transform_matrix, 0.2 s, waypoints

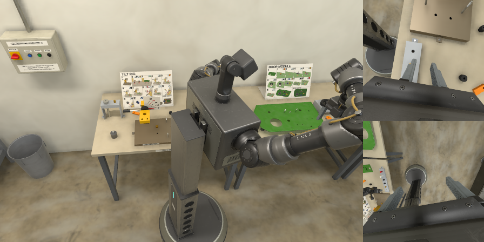R 409 -285 652, 0 0 -100, 0 -100 0, 110. L 178 364 103, -47 17 -87, 34 94 0, 36. Base. Camera -437 -650 1341, 29 64 -71, 92 -39 3
right matrix: 1.000 0.000 0.001 0.409 0.000 -1.000 0.001 -0.285 0.001 -0.001 -1.000 0.652; gripper: 0.110
left matrix: -0.816 0.340 -0.467 0.178 0.295 0.940 0.170 0.364 0.497 0.001 -0.868 0.103; gripper: 0.036
base: 0.000 0.000 0.000

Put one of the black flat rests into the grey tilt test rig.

right matrix: 1.000 0.000 0.001 0.409 0.000 -1.000 0.002 -0.285 0.001 -0.002 -1.000 0.652
left matrix: -0.826 0.307 -0.473 0.226 0.266 0.952 0.154 0.333 0.497 0.001 -0.868 0.100
